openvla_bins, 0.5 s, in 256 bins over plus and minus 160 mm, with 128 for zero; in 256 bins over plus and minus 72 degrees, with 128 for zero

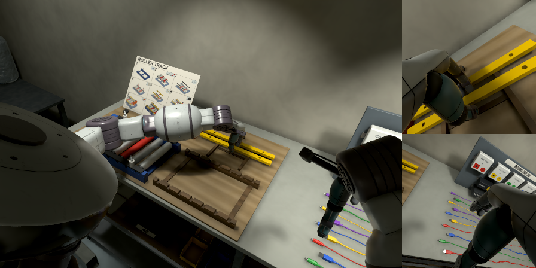R 314 177 595, -6 81 59, 72 -38 59, 119, tips 21 -14 152, 30 130 154, 6 130 155. L 156 57 1214, -2 78 63, -54 53 -66, 27, tips 21 -34 153, 30 -81 155, 6 -81 154. Base. Camera 795, 6 -81 -59

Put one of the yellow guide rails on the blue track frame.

128 128 128 128 128 128 255 128 128 128 128 128 128 128 128 128 128 130 130 128 128 128 11 129 124 127 128 133 127 128 131 127 128 128 128
